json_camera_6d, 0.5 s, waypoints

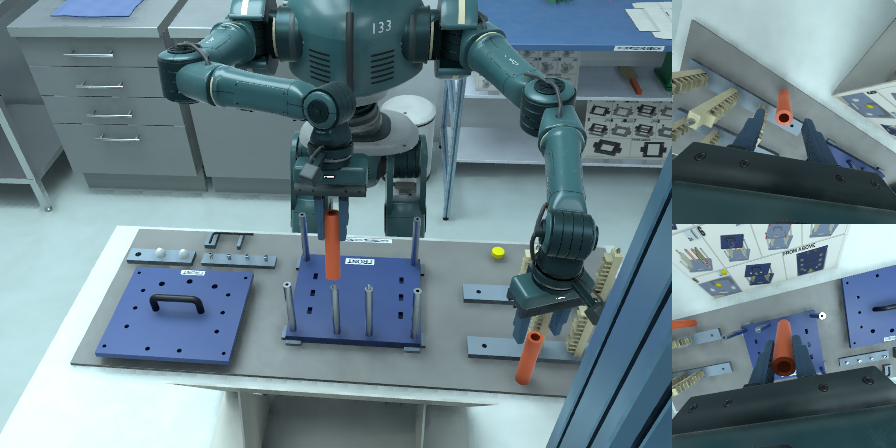R -6 12 945, 1 89 46, -99 -4 10, 23. L 320 169 924, 3 74 67, -97 19 -15, 52. Base. Camera 901, -4 -74 -67
{"right": {"position": [-0.006, 0.012, 0.945], "rotation": [-0.106, 0.456, -0.884, -0.994, -0.036, 0.101], "gripper": 0.023}, "left": {"position": [0.320, 0.169, 0.924], "rotation": [0.239, 0.646, -0.725, -0.970, 0.185, -0.154], "gripper": 0.052}, "base": [0.000, 0.000, 0.000]}

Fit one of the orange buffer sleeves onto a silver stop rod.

{"right": {"position": [-0.005, 0.029, 0.961], "rotation": [-0.106, 0.455, -0.884, -0.994, -0.036, 0.101], "gripper": 0.000}, "left": {"position": [0.320, 0.169, 0.924], "rotation": [0.239, 0.646, -0.725, -0.970, 0.186, -0.154], "gripper": 0.052}, "base": [0.000, 0.000, 0.000]}
